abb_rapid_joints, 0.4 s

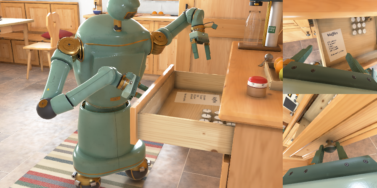R joints 69 32 -58 138 -159 70 35, 496 39 49, 36 81 -47, 66 -58 -48, 38. L joints 75 121 -20 141 137 -82 -97, 435 365 184, 44 -4 -90, 35 -91 22, 110. Torso joints 46. Camera 1547 -536 503, -84 42 -35, 45 89 1
T_ROB_R: MoveAbsJ [68.7,32.2,-58.2,137.6,-158.8,70.1,34.5], vmax, fine, tool0;
T_ROB_R: g_MoveTo 38.1;
T_ROB_L: MoveAbsJ [74.8,120.6,-20.3,141.1,137.0,-81.8,-96.8], vmax, fine, tool0;
T_ROB_L: g_MoveTo 110.0;
Set_torso [45.6];

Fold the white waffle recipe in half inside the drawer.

T_ROB_R: MoveAbsJ [68.5,32.4,-57.7,137.8,-158.2,69.7,34.7], vmax, fine, tool0;
T_ROB_R: g_MoveTo 28.1;
T_ROB_L: MoveAbsJ [63.2,111.8,-8.3,137.6,138.2,-87.5,-105.9], vmax, fine, tool0;
